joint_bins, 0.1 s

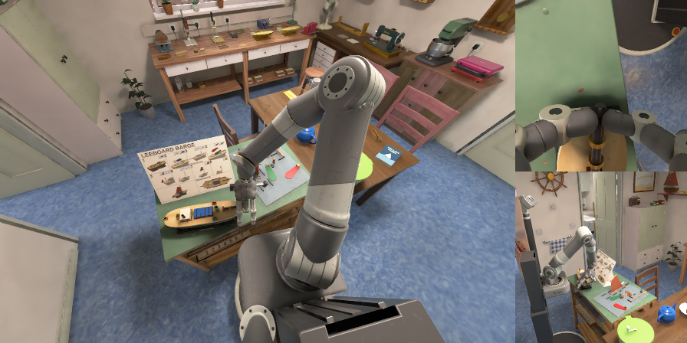R joints 31 40 52 135 -49 39 -137, 361 138 94, -20 13 -97, -98 2 21, 3, tips 0 -15 158, 30 95 176, 0 11 161, -30 95 176. Torso joints 831. Camera 11 142 869, 56 -11 -82, -20 -98 0

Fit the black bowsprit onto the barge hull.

128 128 128 128 128 128 128 0 128 128 128 128 128 128 128 128 128 128 128 128 128
